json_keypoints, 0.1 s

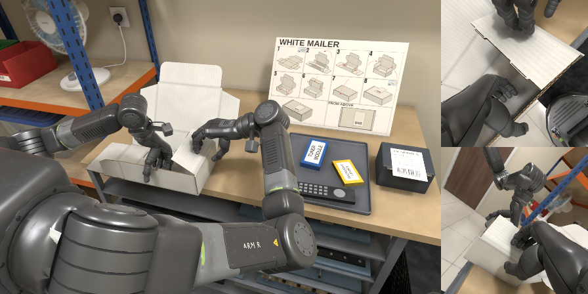R 477 -127 946, -2 44 -90, -4 90 44, 37, tips 15 21 124, 21 72 125, 4 73 125, -12 74 122, -27 76 109. L 417 16 880, -45 8 -89, -87 17 45, 60, tips 15 -5 124, 21 -78 125, 4 -81 124, -13 -78 122, -28 -80 109. Base. Camera -97 -415 1470, 72 31 -62, 34 -94 -7
{"right": {"points": [479.8, -178.8, 1053.8, 478.2, -152.1, 933.4, 475.9, -100.9, 958.2], "thumb": [15.0, 20.8, 124.3], "index": [20.8, 72.0, 124.8], "middle": [4.0, 73.3, 124.7], "ring": [-12.4, 74.0, 121.8], "little": [-27.4, 76.0, 109.5]}, "left": {"points": [470.9, 5.8, 987.0, 382.5, 22.5, 898.2, 452.2, 8.7, 862.0], "thumb": [15.4, -5.0, 124.0], "index": [21.4, -78.4, 124.9], "middle": [4.4, -81.1, 124.2], "ring": [-12.6, -78.3, 121.7], "little": [-27.5, -80.1, 109.4]}, "base": [0.0, 0.0, 0.000]}

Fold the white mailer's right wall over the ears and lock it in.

{"right": {"points": [480.1, -177.7, 1051.3, 478.2, -152.3, 930.3, 475.9, -98.5, 956.4], "thumb": [15.2, 20.4, 124.3], "index": [20.8, 74.9, 125.3], "middle": [4.0, 75.2, 126.7], "ring": [-12.5, 74.6, 121.8], "little": [-27.3, 75.8, 109.5]}, "left": {"points": [468.4, 7.3, 978.5, 378.4, 24.8, 891.1, 448.5, 11.0, 853.5], "thumb": [14.6, -6.3, 124.1], "index": [21.2, -81.3, 125.1], "middle": [4.3, -82.4, 125.5], "little": [-27.5, -80.2, 109.4]}, "base": [-0.1, 0.1, 0.000]}
